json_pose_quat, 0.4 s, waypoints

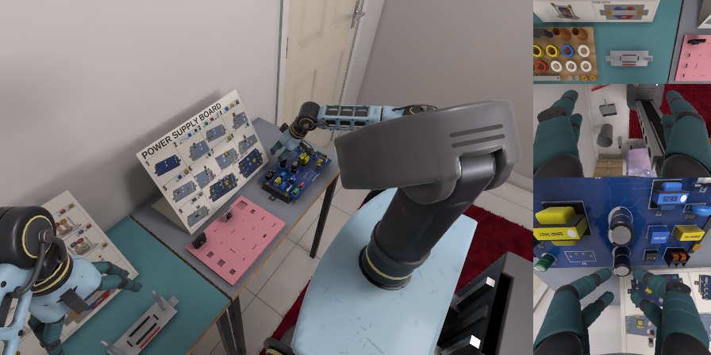R 513 -429 82, 42 2 -91, 0 100 2, 27, tips 19 -22 131, 19 22 131, -19 20 130, -19 -20 130. L 384 281 319, 0 0 -100, 0 -100 0, 112, tips 19 66 131, 19 -66 131, -19 -66 131, -19 66 131. Base. Camera 70 247 814, 41 -55 -73, -79 -61 2
{"right": {"position": [0.513, -0.429, 0.082], "rotation": [0.214, 0.002, 0.977, 0.008], "gripper": 0.027, "thumb": [0.019, -0.022, 0.131], "index": [0.019, 0.022, 0.131], "middle": [-0.019, 0.020, 0.130], "ring": [-0.019, -0.020, 0.130]}, "left": {"position": [0.384, 0.281, 0.319], "rotation": [0.000, 1.000, 0.000, -0.001], "gripper": 0.112, "thumb": [0.019, 0.066, 0.131], "index": [0.019, -0.066, 0.131], "middle": [-0.019, -0.066, 0.131], "ring": [-0.019, 0.066, 0.131]}, "base": [0.000, 0.000, 0.000]}

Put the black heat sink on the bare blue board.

{"right": {"position": [0.514, -0.371, 0.121], "gripper": 0.049, "thumb": [0.019, -0.033, 0.131], "index": [0.019, 0.033, 0.131], "middle": [-0.019, 0.032, 0.131], "ring": [-0.019, -0.032, 0.131]}, "left": {"position": [0.383, 0.281, 0.319], "rotation": [0.001, 1.000, 0.000, -0.001]}}
